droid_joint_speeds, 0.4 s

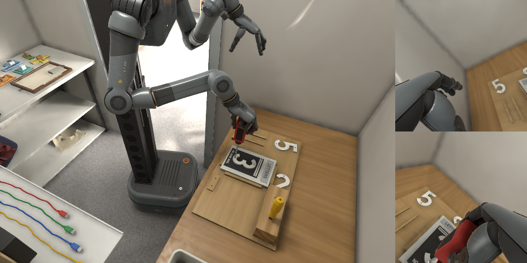R joints -17 25 -15 125 1 -71 35, 445 -275 225, -3 3 -100, 98 -20 -4, 36, tips 18 20 124, 26 72 125, 6 72 124, -14 43 56. L joints 21 -3 -48 123 -18 -115 45, 437 -28 424, 0 0 -100, -100 0 0, 96, tips 17 13 122, 29 -106 123, 6 -107 125, -18 -107 121. Torso joints 865. Base. Camera 350 -965 875, -8 70 -71, 99 12 1

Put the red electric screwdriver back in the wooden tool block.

[0.01, 0.00, 0.01, 0.03, 0.00, -0.04, 0.01, 0.78, 0.000, 0.000, 0.000, 0.000, 0.000, 0.000, 0.000, 0.000, 0.000, 0.000, 0.000, 0.000, 0.00, 0.00, 0.00, 0.00, 0.00, 0.00, 0.00, 0.00, 0.000, 0.000, 0.000, 0.000, 0.000, 0.000, 0.000, 0.000, 0.000, 0.000, 0.000, 0.000, 0.000, 0.000, 0.000, 0.000]
